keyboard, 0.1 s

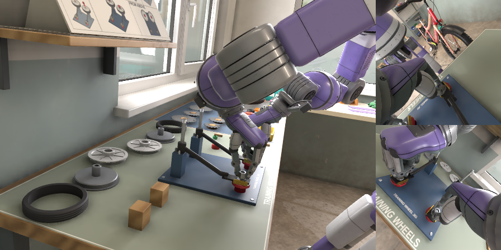R 212 292 808, 0 100 0, -100 0 7, 3, tips 16 34 124, 16 59 125, 6 45 62, -10 43 56. L 163 290 666, 0 100 0, -83 0 56, 4, tips 15 -34 125, 16 -59 126, 6 -45 63, -10 -43 55. Base. Camera 349, 3 27 96, 99 -10 0

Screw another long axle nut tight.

R> a1 f1 x3 thumb -1 -14 6 index -2 14 6 L> a1 x4 thumb -1 16 7 index -2 -17 8
